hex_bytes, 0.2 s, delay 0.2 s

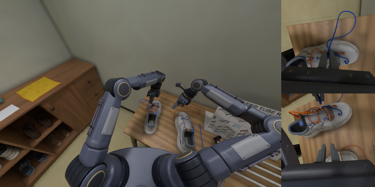R 240 570 373, -42 91 -6, 53 30 79, 13. L 81 608 446, -17 97 -19, 59 26 77, 7. Base. Head 0 49. Camera 1538, 0 75 66, 100 0 0

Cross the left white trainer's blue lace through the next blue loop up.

7F38338EC7F17EE81CE2878981F852809801800FFF800800800800800
